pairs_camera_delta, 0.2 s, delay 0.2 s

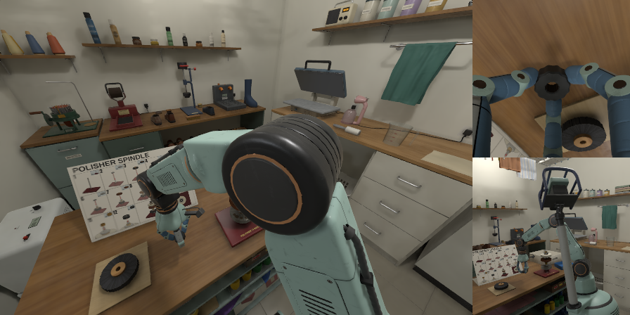R -198 269 541, 1 84 54, -45 48 -75, 28, tips 0 -22 145, 21 11 146, -15 12 145. Base. Camera 613, 0 -84 -54

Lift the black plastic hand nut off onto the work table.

position x=-34 y=+58 z=+15 rotation rx=+0.0 ry=+5.5 rz=+4.2 grip=-15 thumb thumb_x=+1 thumb_y=+33 thumb_z=-21 index index_x=-42 index_y=-22 index_z=-36 middle middle_x=+35 middle_y=-25 middle_z=-33 | base forward=+0 left=+0 turn_left=+0.0
